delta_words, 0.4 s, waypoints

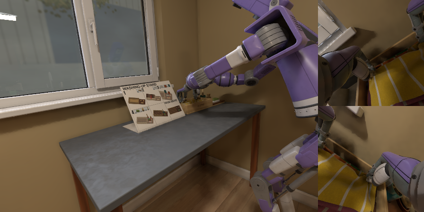R 308 245 1375, -14 97 19, -59 -24 77, 0, tips 16 35 124, 21 46 124, 5 47 124, -13 47 121. L 169 245 1269, -14 97 19, 59 23 -77, 0, tips 16 -35 123, 22 -47 125, 4 -43 123, -13 -47 121. Base. Camera 329, -2 21 98, 100 8 0

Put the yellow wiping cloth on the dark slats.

R left 2 down 7 away 3 tipaway 1 tipleft 1t503528488i497484492m500493496r500500500 L left 3 down 7 away 3 tipaway 1 tipleft 1t502475489i497516492m501504498r500500500 B500500500
